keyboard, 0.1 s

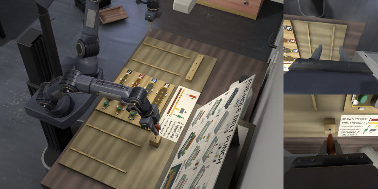R 80 1388 948, 40 91 -14, 34 0 94, 23. L 70 1331 1624, 0 100 -1, 43 1 90, 56. Base. Camera 1524, 0 77 64, 100 -1 0

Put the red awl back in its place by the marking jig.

R> f8 x7
